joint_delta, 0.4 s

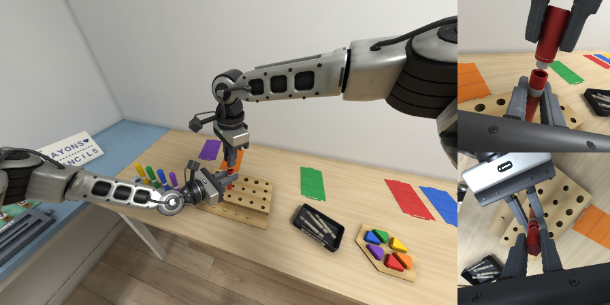R joints 109 3 -111 78 -67 76 -56, 459 31 204, 0 0 -100, 84 55 0, 18. L joints 74 43 -118 112 -57 -36 -51, 466 23 130, 66 -73 -16, -74 -67 0, 17. Torso joints 432. Base. Head 5 40. Camera 125 7 515, 76 6 -64, 8 -100 0

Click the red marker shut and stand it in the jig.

R493497492506488489509483 L500500500500500500500483 B500500500
